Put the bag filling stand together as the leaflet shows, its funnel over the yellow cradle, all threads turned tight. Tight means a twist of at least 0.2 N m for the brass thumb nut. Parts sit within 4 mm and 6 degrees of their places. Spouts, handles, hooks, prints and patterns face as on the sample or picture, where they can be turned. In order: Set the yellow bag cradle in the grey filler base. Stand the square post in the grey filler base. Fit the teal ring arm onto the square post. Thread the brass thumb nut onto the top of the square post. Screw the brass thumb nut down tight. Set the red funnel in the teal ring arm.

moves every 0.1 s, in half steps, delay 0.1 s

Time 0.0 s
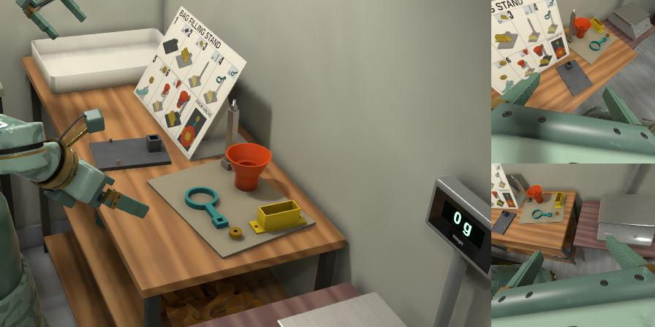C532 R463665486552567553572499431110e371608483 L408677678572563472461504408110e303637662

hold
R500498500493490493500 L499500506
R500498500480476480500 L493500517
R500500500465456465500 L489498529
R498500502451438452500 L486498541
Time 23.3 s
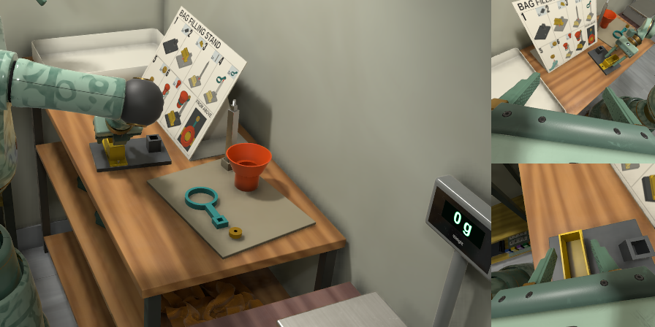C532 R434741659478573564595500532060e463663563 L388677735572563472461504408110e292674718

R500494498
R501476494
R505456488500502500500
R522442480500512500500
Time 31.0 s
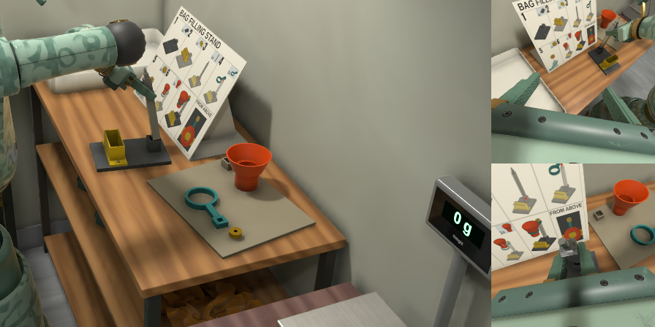C532 R459712665574566514530486406020e451649598 L388677735572563472461504408110e292674718

R490510505500500504500
R488510505503500508500
R494510503505500512500
R504510498507500515500
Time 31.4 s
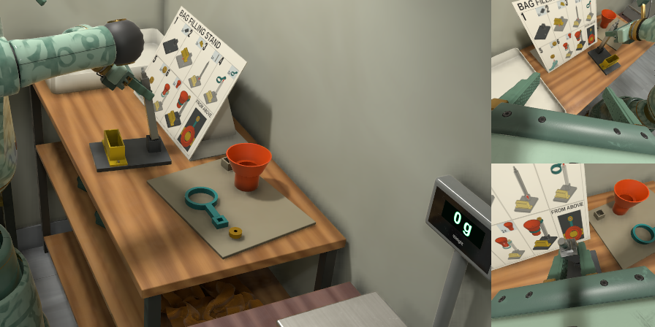C532 R457713665574566514530486406020e450649599 L388677735572563472461504408110e292674718

R511506493510500517500
R511504493510500517500
R513506493509500515500
R513508493507500513500
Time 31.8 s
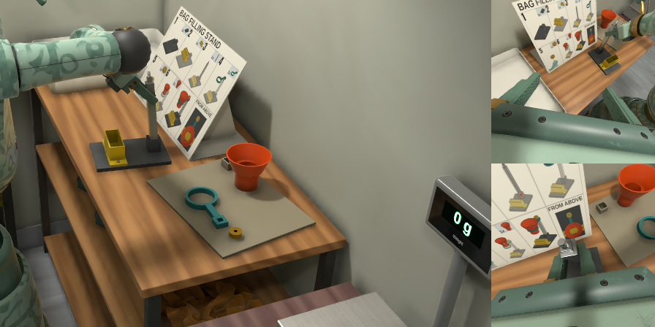C532 R460714664567573517531494405020e453651593 L388677735572563472461504408110e292674718

R509508493505500508500
hold
hold
hold
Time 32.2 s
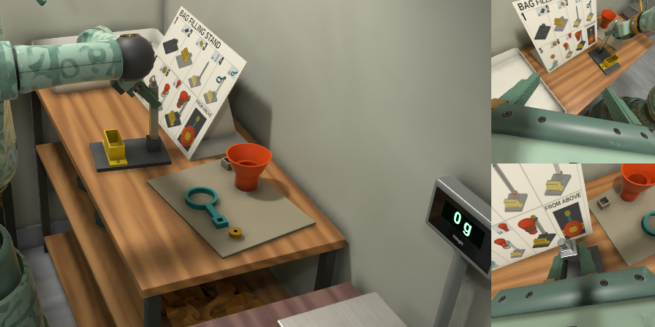C532 R462716663563575520531498405020e456652589 L388677735572563472461504408110e292674718

hold
hold
hold
R502496498
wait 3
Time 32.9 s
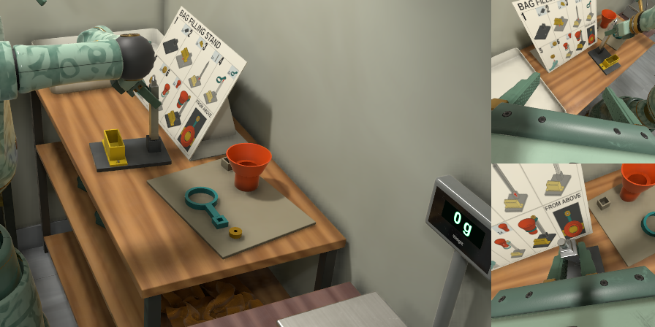C532 R462716663562576520532499405020e456652589 L388677735572563472461504408110e292674718

R500508498
R500518498
R500524498
R502522498
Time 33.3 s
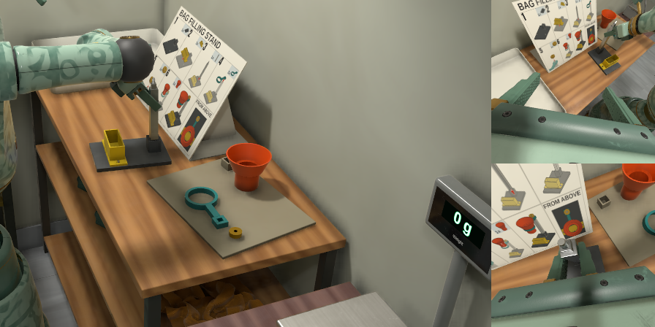C532 R462718663563575520531499405020e456653589 L388677735572563472461504408110e292674718

R502514498
R502504498498500500536
hold
hold
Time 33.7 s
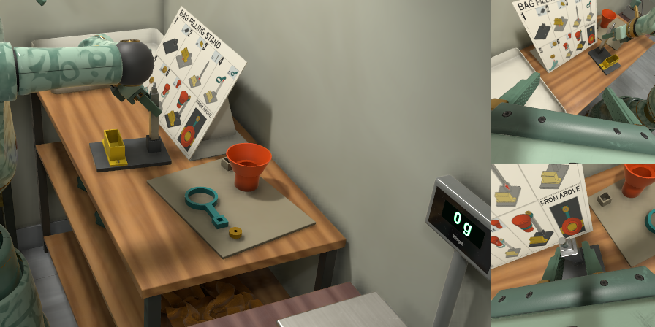C532 R462721663562576520532499405046e456655589 L388677735572563472461504408110e292674718

R498500500
hold
hold
hold
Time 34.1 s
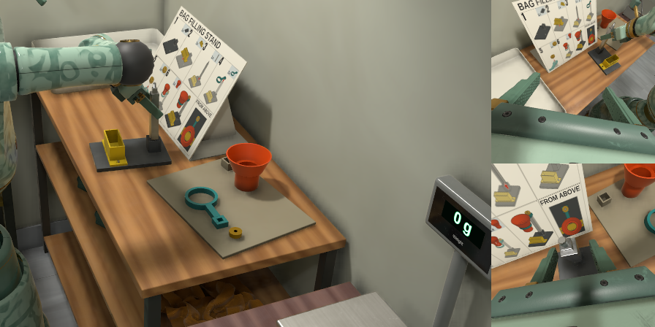C532 R462721663563576519532498405056e456655589 L388677735572563472461504408110e292674718

hold
hold
R498500500
hold
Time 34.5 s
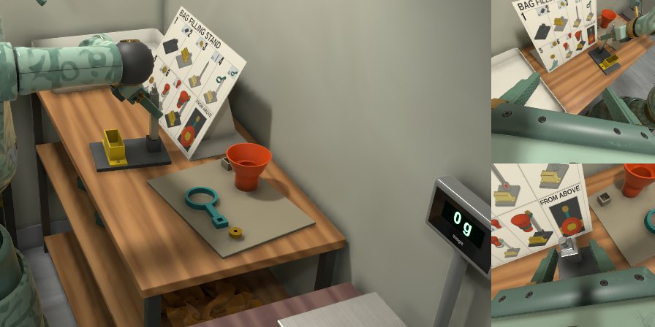C532 R462721663563576519532498405056e456655589 L388677735572563472461504408110e292674718

hold
hold
hold
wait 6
R481492494
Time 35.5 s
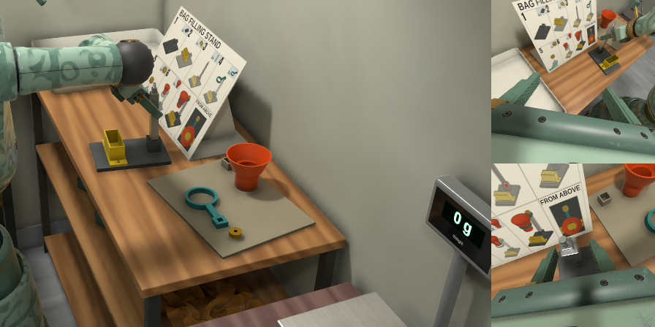C532 R462721663563576519532498405056e455655589 L388677735572563472461504408110e292674718

R461484486500502500500
R445476473500506500500
R444478461500510500500
R473492446500522502500
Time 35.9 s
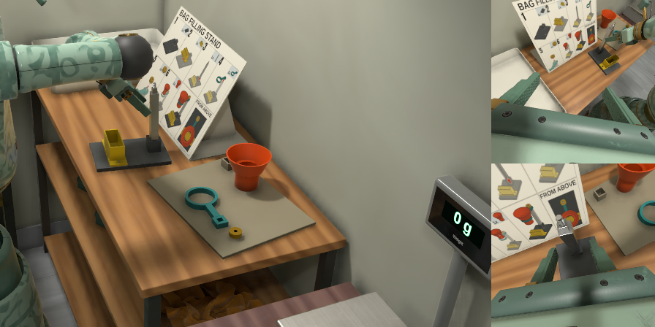C532 R452717658563576518528499404056e455651591 L388677735572563472461504408110e292674718

R510506439500532502500
R532514433500538502500
R534516433502538504500
R532518435502538504500
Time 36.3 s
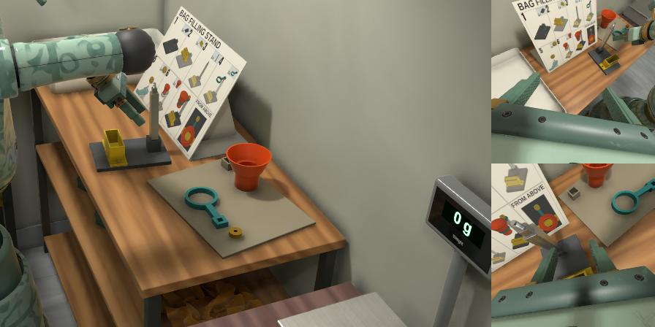C532 R455719647564576505508500400056e456649588 L388677735572563472461504408110e292674718

R534516435500538502500
R536516436500538502500
R539516440500538502500
R541516440502538504500
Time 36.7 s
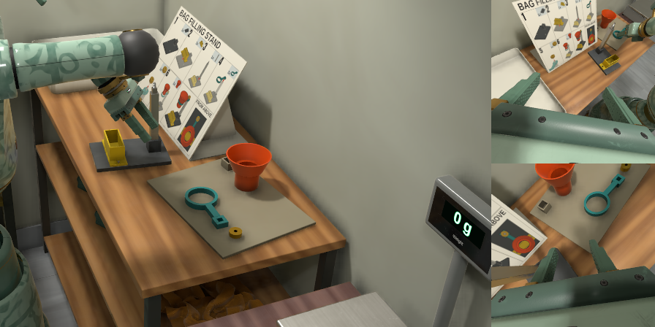C532 R464723632562578486477501403056e459647581 L388677735572563472461504408110e292674718

R541516442502538504500
R545516442500538504500
R547516445500536502500
R547516447502536502500
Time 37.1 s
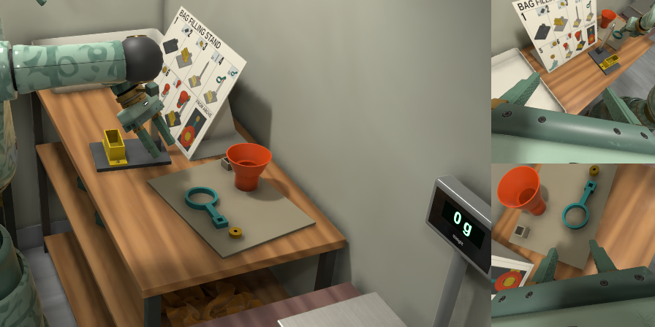C532 R473726620554579472452501412056e462648574 L388677735572563472461504408110e292674718

R549518447502536502500
R551516447502538502500
R556516449500538502500
R556516453500536504500
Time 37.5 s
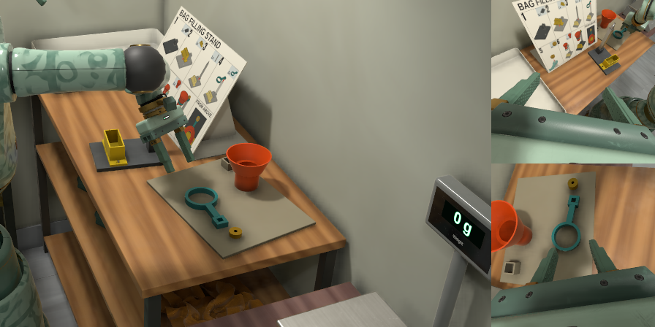C532 R482730611545580461433501426056e463649570 L388677735572563472461504408110e292674718

R556516453502536504500
R552514455502534502500
R548512459502530500500
R537510470502524500500
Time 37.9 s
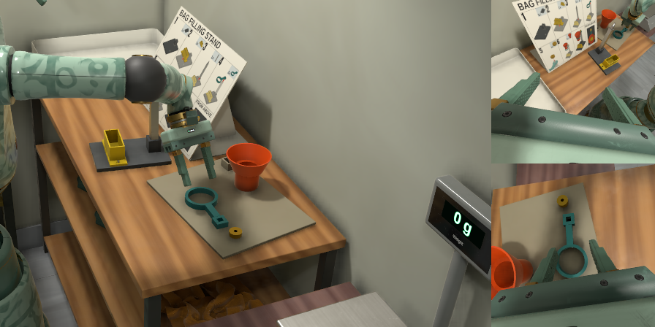C532 R494733601532582452416500445056e464653565 L388677735572563472461504408110e292674718

R526506480502518500500
R513502489
R504500496500502500500
hold
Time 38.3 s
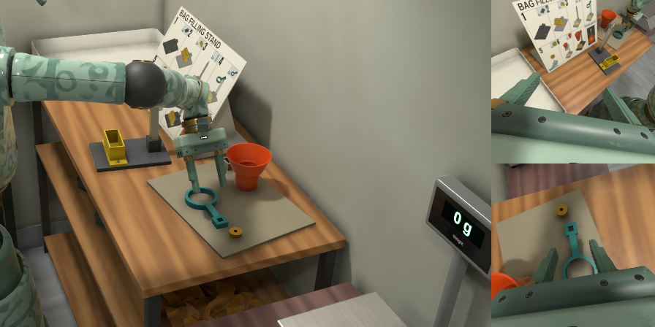C532 R499734598526582449411500454056e464655564 L388677735572563472461504408110e292674718

hold
R509514485498500500500
R517530470498500502500
R524546454498498502500
R527552449
